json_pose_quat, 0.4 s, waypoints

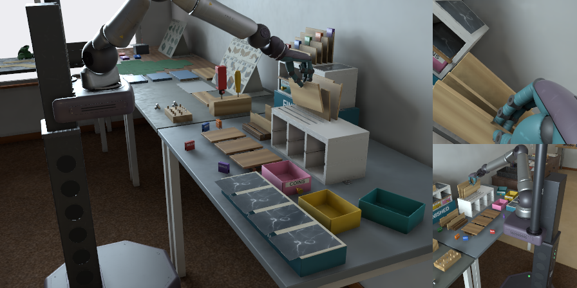R 698 -238 268, 28 -11 -95, 96 0 28, 1, tips 15 37 123, 23 53 125, 7 53 125, -10 43 56, -22 42 51. Base. Camera -107 -1519 630, 33 87 -36, 93 -36 -3
{"arm": {"position": [0.698, -0.238, 0.268], "rotation": [0.140, 0.705, 0.693, 0.060], "gripper": 0.001, "thumb": [0.015, 0.037, 0.123], "index": [0.023, 0.053, 0.125], "middle": [0.007, 0.053, 0.125], "ring": [-0.010, 0.043, 0.056], "little": [-0.022, 0.042, 0.051]}, "base": [0.000, 0.000, 0.000]}

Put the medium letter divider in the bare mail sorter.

{"arm": {"position": [0.700, -0.239, 0.253], "rotation": [0.137, 0.685, 0.713, 0.060], "gripper": 0.000, "thumb": [0.015, 0.052, 0.118], "index": [0.022, 0.046, 0.123], "middle": [0.006, 0.046, 0.121], "little": [-0.021, 0.041, 0.051]}}
